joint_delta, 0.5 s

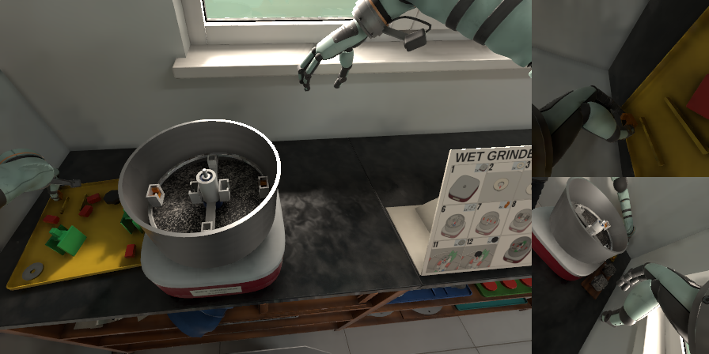R joints 102 61 -72 71 151 -85 -37, 599 -163 331, 21 0 -98, -1 100 0, 50, tips 12 8 104, 18 70 105, 4 71 105. L joints 55 65 -56 62 59 -62 58, 603 549 24, -12 31 -94, -93 -37 0, 10, tips 13 -23 104, 13 -55 105, 5 -37 61. Torso joints 219. Base. Camera 159 -6 559, 65 -7 -75, -8 -100 1

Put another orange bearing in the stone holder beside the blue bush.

R500501500501500500500501t500500500i500500500m500500500 L506566523655545386571490t501489497i501510497m500500495 B500500500
